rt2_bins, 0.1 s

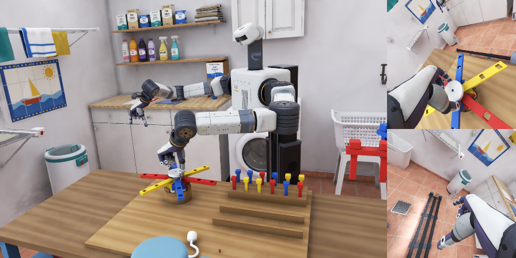R 582 -339 151, 3 2 -100, 51 -86 0, 72, tips 16 -12 123, 15 105 123, 6 43 75, -10 40 66, -22 39 59. L 596 305 119, 0 0 -100, -26 96 0, 35, tips 15 -12 124, 15 -79 125, 6 -45 63, -10 -43 56, -22 -42 51. Base. Camera 901 1292 570, -35 -89 -28, -92 38 -8

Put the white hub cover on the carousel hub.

0 128 128 128 128 128 128 65 128 128 128 128 128 128 128 128 128 128 128 128 128 128 128 128 128 126 127 127 128 203 128 128 128 128 128 128 128 128 128 128 128 128 128 128 128 128 128 128
